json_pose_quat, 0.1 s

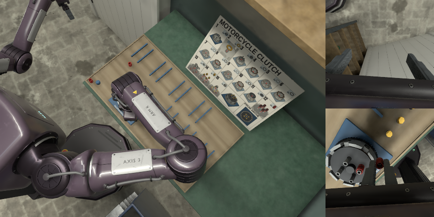R 344 -183 110, 0 0 -100, -82 -57 0, 15. L 545 370 127, 0 1 -100, 50 87 1, 110. Base. Camera 221 -412 1056, 21 15 -97, 60 -80 1
{"right": {"position": [0.344, -0.183, 0.110], "rotation": [0.000, 0.885, -0.465, -0.001], "gripper": 0.015}, "left": {"position": [0.545, 0.370, 0.127], "rotation": [0.001, -0.259, -0.966, -0.003], "gripper": 0.110}, "base": [0.000, 0.000, 0.000]}

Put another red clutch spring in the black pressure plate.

{"right": {"position": [0.373, -0.151, 0.130], "gripper": 0.000}, "left": {"position": [0.545, 0.370, 0.126]}}
